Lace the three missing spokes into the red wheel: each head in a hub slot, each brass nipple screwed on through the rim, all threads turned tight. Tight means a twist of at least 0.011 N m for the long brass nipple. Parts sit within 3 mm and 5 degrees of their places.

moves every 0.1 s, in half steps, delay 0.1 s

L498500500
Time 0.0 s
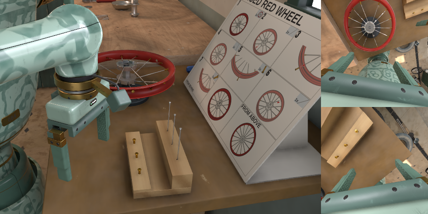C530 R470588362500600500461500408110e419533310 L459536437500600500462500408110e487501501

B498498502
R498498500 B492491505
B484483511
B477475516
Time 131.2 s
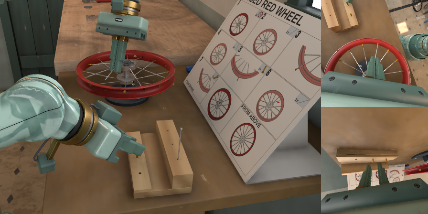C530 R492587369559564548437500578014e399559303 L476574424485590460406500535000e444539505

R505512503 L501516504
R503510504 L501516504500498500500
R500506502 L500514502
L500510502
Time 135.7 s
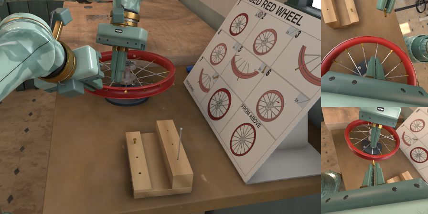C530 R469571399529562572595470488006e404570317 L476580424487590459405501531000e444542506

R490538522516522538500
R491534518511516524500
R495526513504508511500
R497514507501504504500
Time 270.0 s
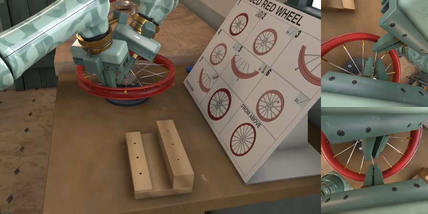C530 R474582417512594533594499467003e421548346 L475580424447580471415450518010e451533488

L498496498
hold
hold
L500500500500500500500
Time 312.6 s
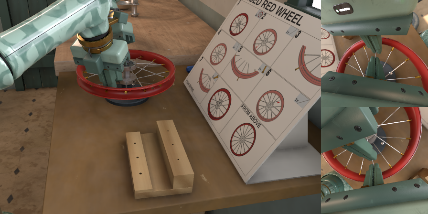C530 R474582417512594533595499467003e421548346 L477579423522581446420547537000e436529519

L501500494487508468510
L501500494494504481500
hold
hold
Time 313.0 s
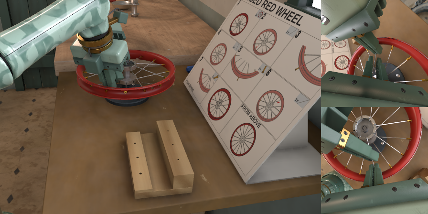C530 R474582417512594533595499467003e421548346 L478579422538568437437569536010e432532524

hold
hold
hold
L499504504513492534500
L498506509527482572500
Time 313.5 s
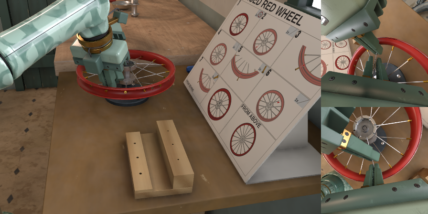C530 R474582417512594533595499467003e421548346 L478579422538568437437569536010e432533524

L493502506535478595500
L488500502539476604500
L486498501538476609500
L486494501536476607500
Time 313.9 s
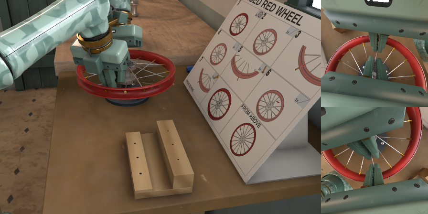C530 R474582417512594533595499467003e421548346 L477581424494591459406508533010e442525508

L487492498534478597500
L491490498528482580490
L493492495516488548500
L497496496505496515500
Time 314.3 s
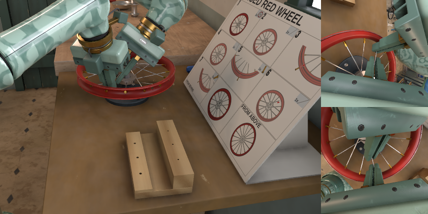C530 R474582417512594533595499467003e421548346 L475579424438573473422438513001e451527481

L500498498498502488500
L500500498492506471500
L502500498486510460500
L502500498482512453500
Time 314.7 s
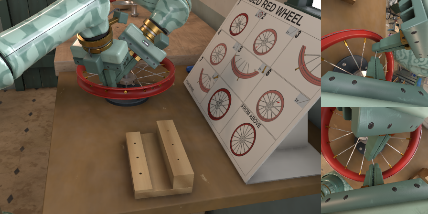C530 R474582417512594533595499467003e421548346 L475580424440575473421441513000e451527483

L504500497481512449500
L503500495481512449500
L503500495483512448500
L503500495481512449500
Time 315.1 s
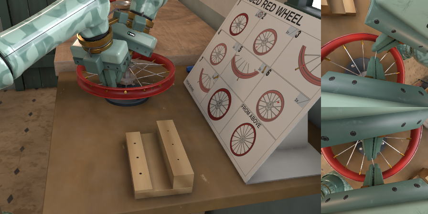C530 R474582417512594533595499467003e421548346 L476580424468589466406476526000e447524498

L503498495481512449500
L503498495481512449500e471504557
L503498495481512449500
L503498495481512449500
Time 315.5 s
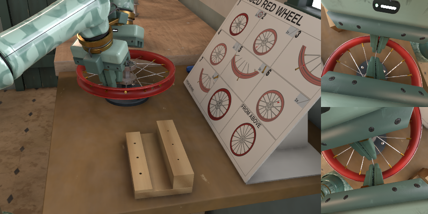C530 R474582417512594533595499467003e421548346 L477580424500590456408517535000e441525511

L503498495481512449500
L501496494481512449500
L501496494483510456500
L499496494487508468510
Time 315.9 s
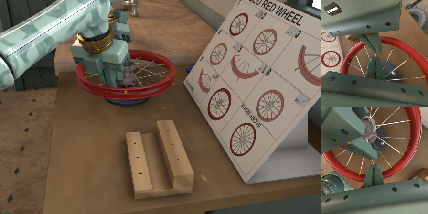C530 R474582417512594533595500467003e421548346 L478580424529577443426556537000e434529521

L497498495493504483500
hold
L500500500500500500500
L500500502503498505500
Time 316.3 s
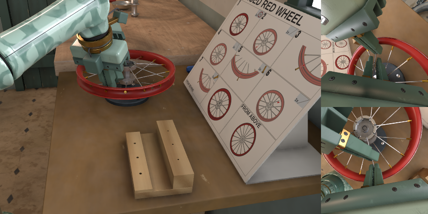C530 R474582417512594533595499467003e421548346 L478579423539568438437569536010e431532524

L500504502513492534500e520470476
L498506502526484568500
L495504503535478591500
L489502504537476605500
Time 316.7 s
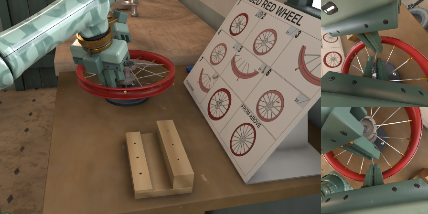C530 R474582417512594533595499467003e421548346 L478580423523581446420547537010e436527518

L486498503538476609500
L486494501538476609500
L487492498534478597500
L491492498526482580490
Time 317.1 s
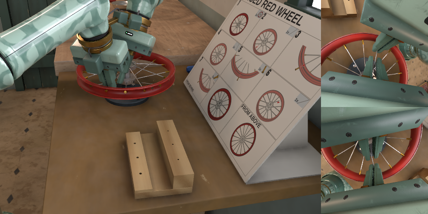C530 R474582417512594533595499467003e421548346 L476580424461586469409467523010e448524494

L493496497516488548500
hold
hold
hold
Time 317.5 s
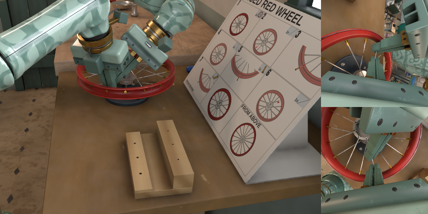C530 R474582417512594533595500467003e421548346 L475579424433569473427433510000e452528478

L498500498498502488500
L500502498492506473500
L500502498486510460500
L502502498484512452500
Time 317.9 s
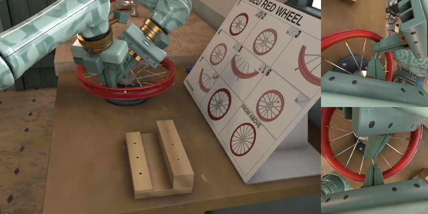C530 R474582417512594533595500467003e421548346 L475579424439575472421440513000e451526482

L502502498483512448500
L504502497481512447500
L503502495481512449500
L503500495483512448500
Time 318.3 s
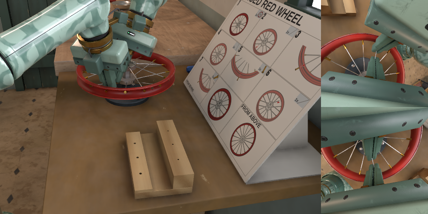C530 R474582417512594533595500467003e421548346 L476580424468589466406476526000e447523497

L503502495481512449500
L503500495481512449500
L503500495481512449500
L503500495481512449500
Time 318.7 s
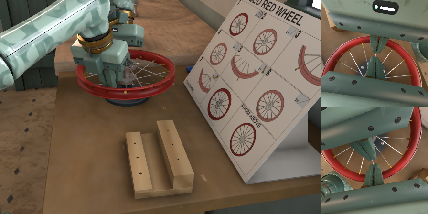C530 R474582417512594533595499467003e421548346 L477580424501590456408518535000e441524510

L503500495481512449500e469514547
L503500495482512451500
L501500496483510456500
L501500496487506468510
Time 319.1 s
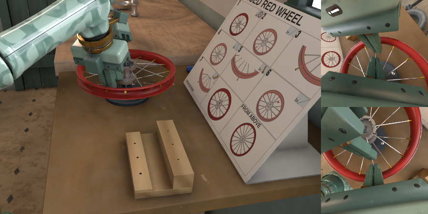C530 R474582417512594533595499467003e421548346 L478579424529577443426556537000e434528521

L501500496494504483500
hold
L500500500
L500500500501498506500
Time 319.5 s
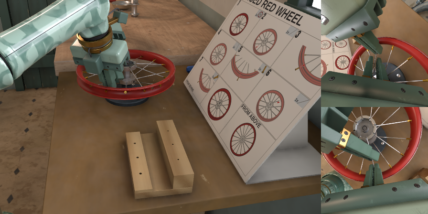C530 R474582417512594533595499467003e421548346 L478579423538568437437569536010e431531524

L500504502513490534500
L499506504526482566500
L493504504535480591500
L489502504539478604500
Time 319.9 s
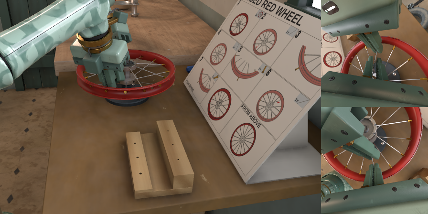C530 R474582417512594533595499467003e421548346 L478580424523581446420547536010e436527518

L486498501538476609500
L486494501538474607500
L488492500534478597500
L491492498526482580500
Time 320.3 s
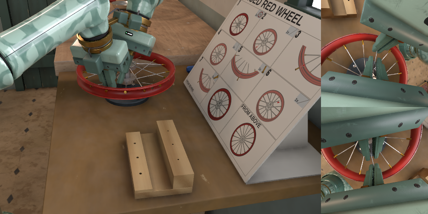C530 R474582417512594533595499467003e421548346 L476580424461586468408467523010e448523494

L495496497516488548500
hold
L496500501
hold
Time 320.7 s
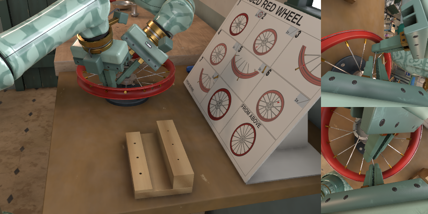C530 R474582417512594533595500467003e421548346 L475579424433569473427432510010e452528478

hold
hold
L500500498500502500490
hold
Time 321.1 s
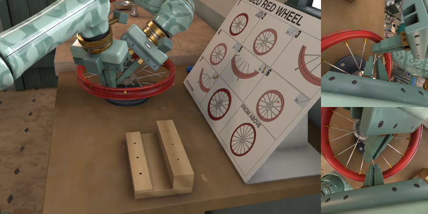C530 R474582417512594533595499467003e421548346 L475579424433569473427433510010e452528478

hold
hold
L498500500499500496500
L500500500495502487500
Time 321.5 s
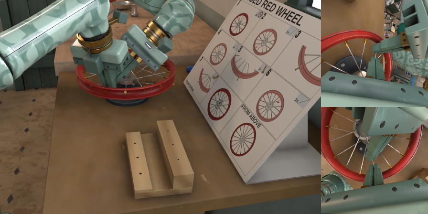C530 R474582417512594533595499467003e421548346 L475579424433569473427433510000e452528477

L500502500491506475500
L500502500488510460500
L502504500484512452500
L504502499481512449500e478476572
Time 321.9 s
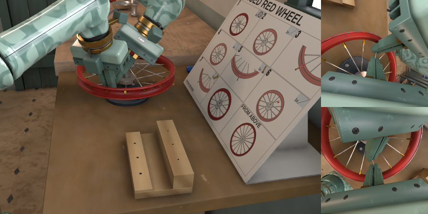C530 R474582417512594533595500467003e421548346 L475580424449581471414452518000e450525485

L504502499481512447500
L504502499481512447500
L504502499483514448500
L504502499483512448500
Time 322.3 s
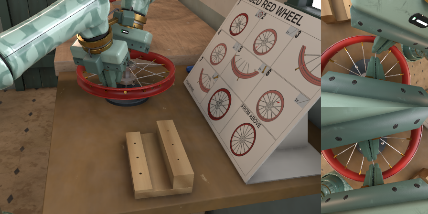C530 R474582417512594533595499467003e421548346 L476580424480590463405491530000e445521500

L506502499481512447500
L506502499481512447500
L505500497481512447500
L505500497481512447500
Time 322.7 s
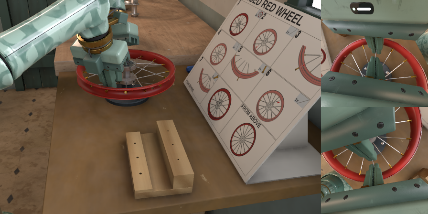C530 R474582417512594533595499467003e421548346 L477580423512586451413532537000e439523513

L505500497481512449500
L504500497483510456500
L504500497487508466510
L502500498492504481500
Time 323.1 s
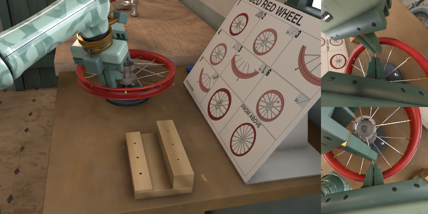C530 R474582417512594533595499467003e421548346 L477579423535571439433565537000e433528522

hold
hold
L498500500503498505500
L498504502515492534500
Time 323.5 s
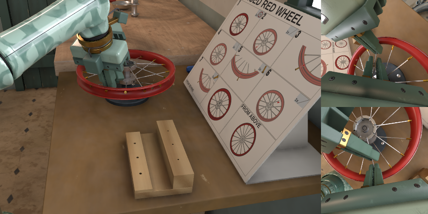C530 R474582417512594533595499467003e421548346 L478580423538568437437568536010e431530524

L498504502526484568500
L494502501535478591500e554450414
L488500502539476604500
L486498503538476609500
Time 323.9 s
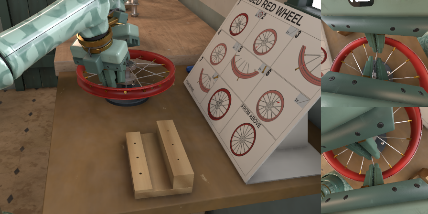C530 R474582417512594533595499467003e421548346 L477581424502590456408519535010e439523513

L486496501536476607500
L488492500534478597500
L491492498528482580490
L493494495516488548500
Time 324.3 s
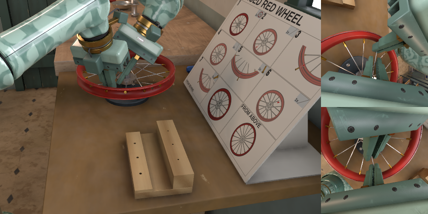C530 R474582417512594533595499467003e421548346 L475580424442576472419444515007e450523487

hold
hold
L498500498501502496500
L498502498497504486500
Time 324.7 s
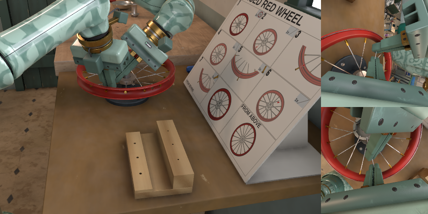C530 R474582417512594533595499467003e421548346 L475579424433569473427433510000e452527477

L500502498491506473500
L500502498486510460500
L502504498484512452500
L501502496483512448500
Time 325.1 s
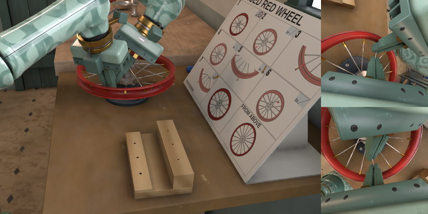C530 R474582417512594533595500467003e421548346 L475580424449581471414452518000e450523485

L503502495481512449500
L503502495481512449500
L503502495483512448500
L503502495481512449500
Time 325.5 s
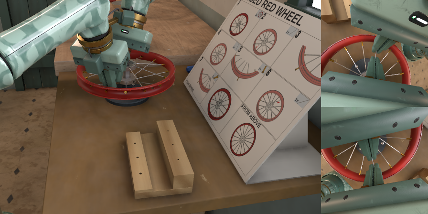C530 R474582417512594533595499467003e421548346 L476580424480591463405492530000e445521500

L503502495481512449500
L503502495481512449500
L503502495481512449500
L503500495481512449500e469514549
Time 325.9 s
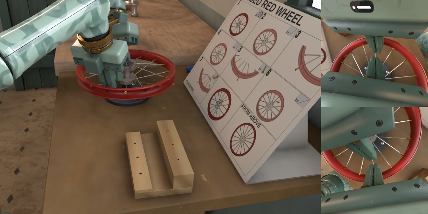C530 R474582417512594533595499467003e421548346 L477580424512586451413533537000e439522513

L503500495482512451500
L503500493485510456500
L501500494487508466510
L501500496492504481500
